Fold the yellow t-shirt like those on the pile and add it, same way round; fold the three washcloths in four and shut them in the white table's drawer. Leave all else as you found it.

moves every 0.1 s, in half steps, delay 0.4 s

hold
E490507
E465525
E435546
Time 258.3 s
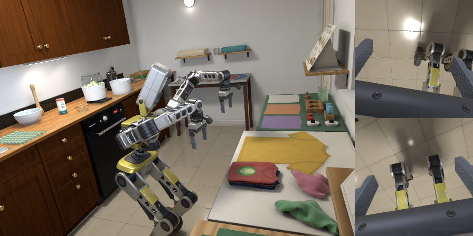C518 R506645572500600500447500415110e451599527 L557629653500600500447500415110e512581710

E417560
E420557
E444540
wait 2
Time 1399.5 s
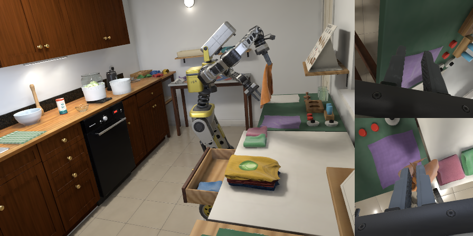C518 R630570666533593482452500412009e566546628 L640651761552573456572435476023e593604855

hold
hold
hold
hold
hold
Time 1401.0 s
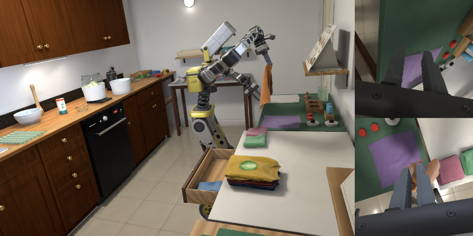C518 R630570666533593482452500412009e566546628 L640651761552573456572435476023e593604855

hold
hold
hold
R500500502500496500500 L502498500504502499500
R501500504500492500500 L506496499507506496500
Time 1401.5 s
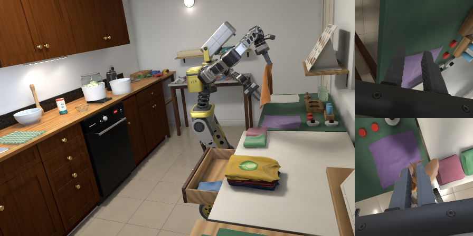C518 R630570666533593482452500412009e566546628 L640651761552573456572435476023e593604855

R503500503500490500500 L507496496509508496500
R502500501500490500500 L505496497509508496500
R502500501500492500500 L505496497509508496500
R501500504500492500500 L506496499511508495500
R501500504500490502500 L508496498511508495500
R503502503500488502500 L507496496511508495500
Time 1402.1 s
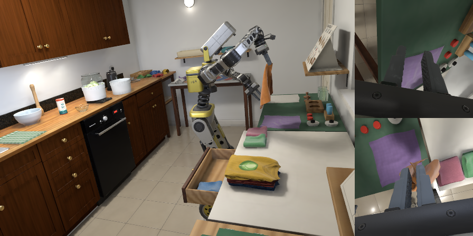C518 R631570667534593484457500409009e566547627 L641650761552574458569434469023e594605854

R503500505500488500500 L507494496511508495500
R501500506500488500500 L508494498513508495500
R501500506500488500500 L509494496513510495500
R503500503500486500500 L509494496515510494500
R503500503500486500500 L509494496515510494500
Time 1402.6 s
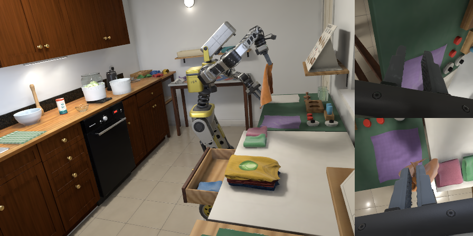C518 R631570667535593488466500406009e566547627 L643649760552576462563435458023e597606852

R503500505500486500500 L507494496515512494500
R504500507500484500500 L509492496516512492500
R504500507500482500500 L509492496516512492500
R504500507500482502500 L511492495518514491500
R504500507500482502500 L511492493519514493500
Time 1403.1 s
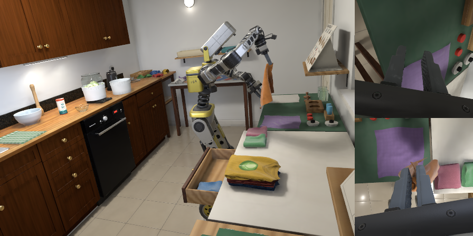C518 R632570669536593492478500402009e566549626 L645648759553578467555438444023e601608848

R504500507500480500500 L511492493521514493500
R504500507500480500500 L511492493520514491509
R504500509500480500500 L509490494522516490500
R505500511498478500500 L511490493522518490500
R504500509498478500500 L511490495524518490500
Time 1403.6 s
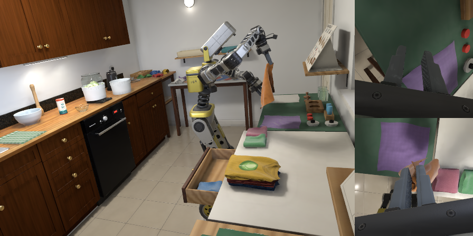C518 R633570671536593498495500400009e567550626 L648645758556579473542446427023e606609844

R504500509500478502500e500500502 L511490493524518490500e524492480
R506500509500476502500 L508490492524518488500e524490480
R506500509500474500500 L508488492524518488500
R505500511500474500500 L509488494526518489500
R505500511500476500500 L509488494526518489500
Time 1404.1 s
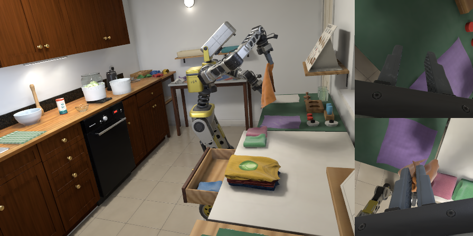C518 R634570673535593505516499401009e568551626 L651643756560578481524460412032e611609838

R505500513500474500500 L507490494526520489500
R505500513500474502500 L506490492526520487500
R507500511500474502500 L506488492526520487500
R507500511500474500500 L504488493524522488500
R505500513498474500500 L502488493509526487500
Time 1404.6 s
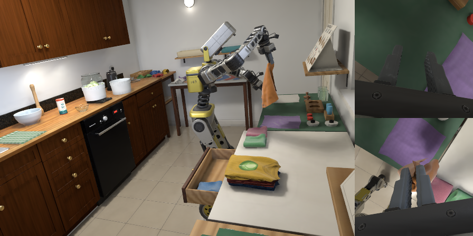C518 R636570676532594513539500408009e569552627 L653640754565575488504481402032e617607833

R505500513498474500500 L502488493495528487508
R505500513498474500500 L502488493486530487500
R505500511498474500500 L502488491486532487500
R505500511498474500500 L501488489486532487500
R507500513498474500500e511496512 L501488489486530487500
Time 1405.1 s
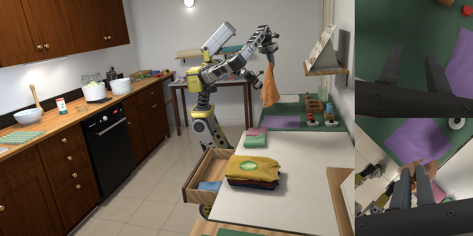C518 R637570679528594520559500419008e573553629 L654637752571569487484498401032e619605831

R507500513498474500500 L499490490486530487500
R505500513498476500500 L499490490486530487500e471474532
R505500511498476500500 L499490488488528486500e476478527
R505500511500476500500 L499488488489528488500
R505500511500478500500 L499490488489528488500
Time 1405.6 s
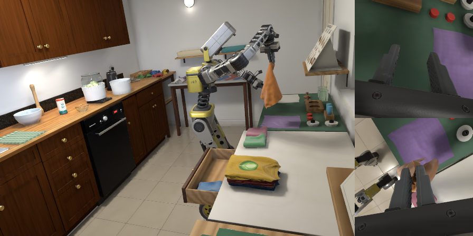C518 R639570683521595525579499438008e577554632 L655633749571555456453490412040e610601844

R505500511498478500500 L499490488489526488500
R505500511498480500500 L497492488489526490500
R505500511498480500500 L497492488489524490500
R504500509498480500500 L497490488489522490500
R505500511498482500500 L497490488489522490500
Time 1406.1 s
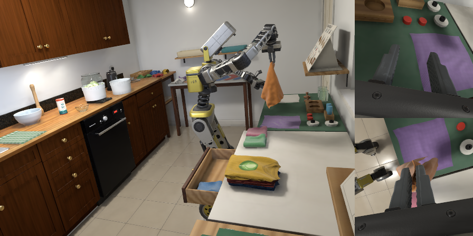C518 R641570686514595528591499457008e581554635 L654631746562542433431488429040e603596851

R504500509500484500500 L499492488492522492500
R504500509500484500500 L499494490492520492500
R504500507498484500500 L497492488492518492500
R504500507498484500500 L496494491492518492500
R504500509500486500500e505492511 L498494490492518492500
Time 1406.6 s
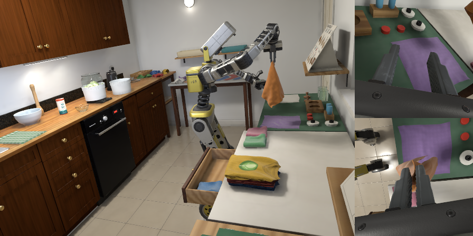C518 R642570689508596528597499475008e584554639 L653628743548529417416489447040e601596853

R504502507500486500500e502488510 L499494490494516493500
R504500507498486500500e503488512 L498494492494514493500
R502498508498488500500e503490512 L496494493494514493500
R502498508500490500500e504494509 L498496492495514495500
R503500505500490500500e504498509 L498494492495514495500
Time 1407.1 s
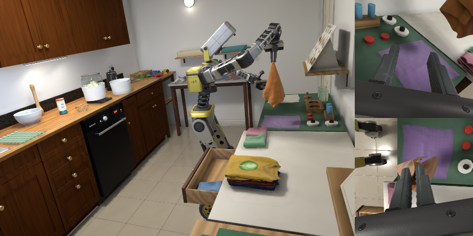C518 R643570691504596529599499490008e587553642 L653627740535520408407492463040e601598853

R503502503500490500500 L498494492495512495500
R501500506498490500500 L499496494495512495500
R501500506498490500500 L499496494495512495500
R503500505500490500500 L499496494495510495504
R503500505500490500500 L498496492497510495500
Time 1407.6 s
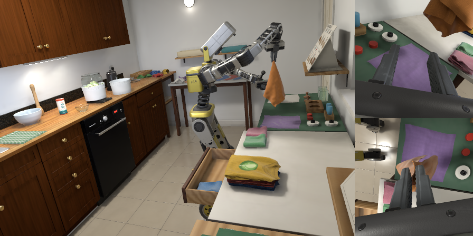C518 R644570693500596528600500501008e588551645 L652625738523513404403496476040e603599851

R501500506500492500500e502490508 L496496493497510495500
hold
hold
R500500498500500500500
hold
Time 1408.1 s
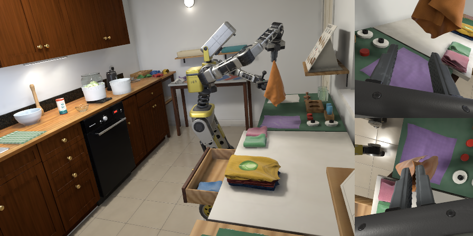C518 R645570694497596528599500510008e590551648 L652624736513508401401500487044e605601849

hold
hold
hold
hold
hold
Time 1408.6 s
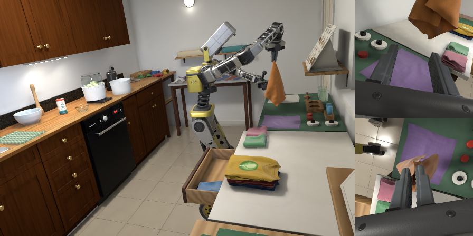C518 R645570694497596527599500512008e590550648 L651624736512507401401500488044e605601848

hold
hold
hold
hold
hold
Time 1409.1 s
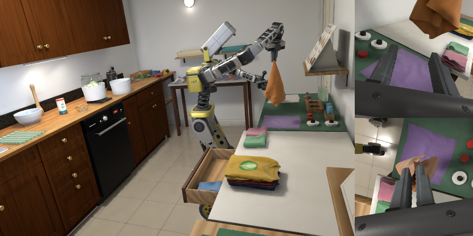C518 R645570694497596527599500512008e590550648 L651624736512507401401500488044e605601848

hold
hold
hold
hold
hold
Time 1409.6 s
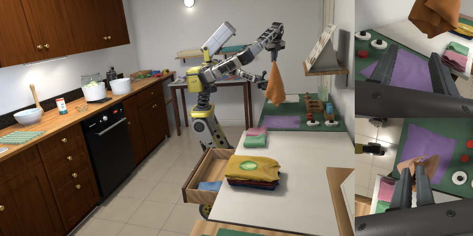C518 R645570694497596527599500511008e590550648 L651624736512507401401500488044e605601848

hold
hold
hold
hold
hold
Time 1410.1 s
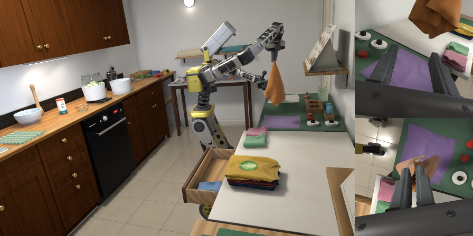C518 R645570694497596527599500511008e590550648 L651624736512507401401500488044e605601848

R499500502500496500500 L499500496498504500500
R497502503500492500500 L498498492498508500500
R497502503500490500500 L498498492498508500500
R497502503500488500500 L498498492498510500500
R495502505500488500500 L498498490498510500500
R493504506500486500500e499492502 L497498488498512500500
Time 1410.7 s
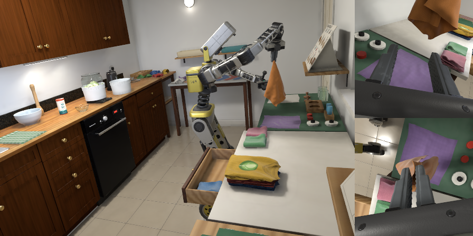C518 R644570695496596527599500513008e590550648 L651624735510506401401500490044e606602848

R493506506500484500500e494486501 L495496487498514500500
R493504506498482500500 L494496485496516501500
R491504506498478500500 L496496483496518501500
R492506508500476500500e499496504 L495496481496520501500
R489506507500476500500e497490503 L495496481496520501500
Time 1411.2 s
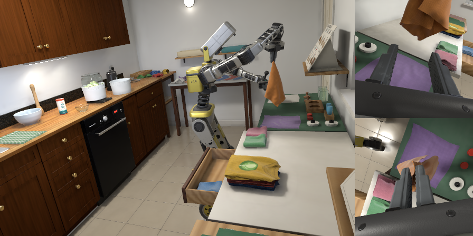C518 R643571696493596527597500525007e590550649 L650623733500505400400500500044e609602845

R490506509500476498500e499492504 L493496479496520501491
R490506509500476498500e501498504 L493496479496522501500
R490506509500476500500e501496506 L495494479494522501500
R489506507500476500500e500490506 L495494481494520501500
R490504509500476500500e500492508 L493496481496520501500
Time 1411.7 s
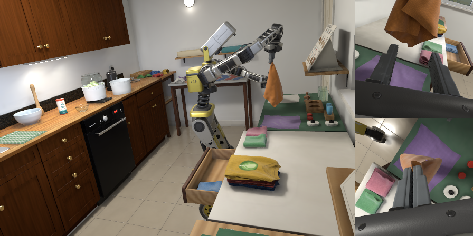C518 R641572698488596524589500545002e590547650 L649622728482501402402499518044e615604838

R492504508500478500500 L494496483496518501500
R493504506500480500500 L496496484496516501500
R493504504500482500500 L497496486498514500500
R493504506500484500500 L495498487498514500500
R495504505498488500500e499496504 L495498489498512500500
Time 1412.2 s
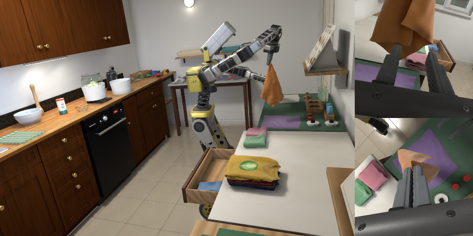C518 R638574700483596520577500564002e590546652 L647621722463496407407499537035e621605828

R495504503498488500500 L498498490498510500494
R495502503500490500500 L498498492498508500500
R497502503500492500500 L498498492498506500500
L499498494498504500500
R500500500500498500500
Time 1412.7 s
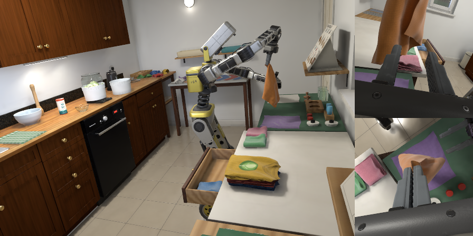C518 R636575701480597517566500575002e591546653 L646620719451494413413499549035e625606819

R500500500
hold
hold
hold
hold
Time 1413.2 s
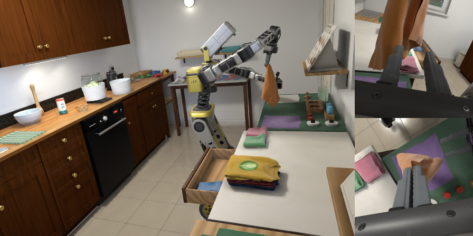C518 R636575702479597516562500578002e591546654 L645619718448492415415500552029e626606815

hold
hold
hold
hold
hold
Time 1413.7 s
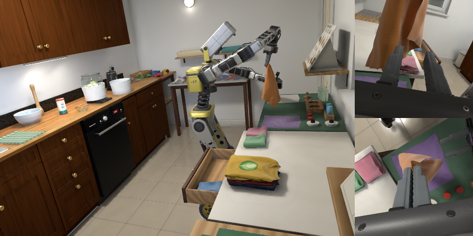C518 R636575702479597516562500578002e591546654 L645619718448492415415500552029e626606815

hold
hold
hold
hold
hold
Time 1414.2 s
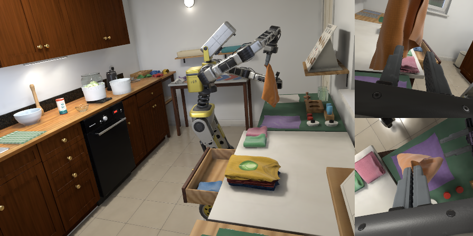C518 R636575702479597516562500578002e591546654 L645619718448492415415500552029e626606815

hold
hold
hold
hold
hold
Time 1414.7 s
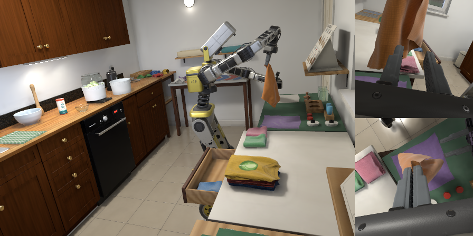C518 R636575702479597516562500578002e591546654 L645619718448493415415500552029e626606815

hold
hold
hold
hold
hold
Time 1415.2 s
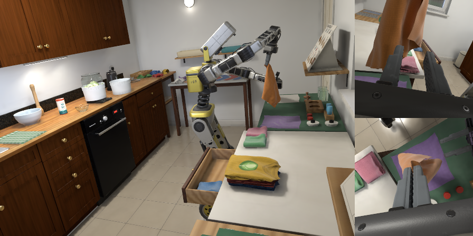C518 R636575702479597516562500578002e591546654 L645619718448493415415500552029e626606815

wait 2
L500504500500502500500
L500506500502504500500
L500508500502504500500
L500506500500506498500
L500508500500506498500
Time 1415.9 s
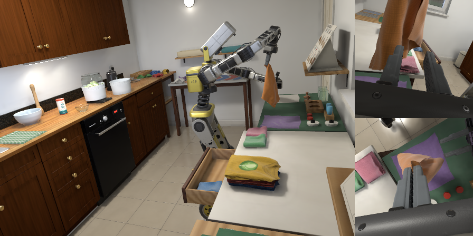C518 R636575702479597516562500578002e591546654 L645619718448492415415500552029e626606815

L498508500502508500500
L498510500502508500500
L498510499502508500500
L498510499501510498500
L498510499501512498500
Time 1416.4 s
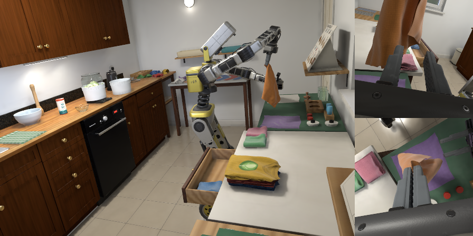C518 R636575702479597516562500578002e591546654 L646621718444493417417500556029e627607812

L496508499502512500500
L493506498502512500500
L493502496501508498500
L492500492501504498500
L484500487
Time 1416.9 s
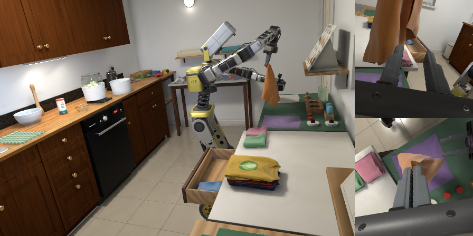C518 R636575702479597516562500578002e591546654 L645624718438495422422500562029e628607806

L481500482
L481500480
L480500478
L482500478
L486500479
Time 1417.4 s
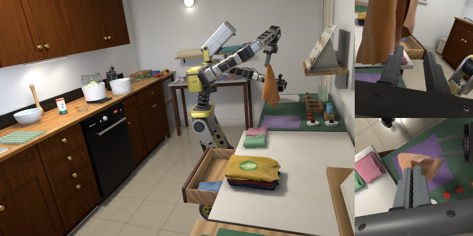C518 R636575702479597516562500578002e591546654 L642625716432497427427500568029e629606803

L491498482
L495498487
L499496488
L501496487
L503496489
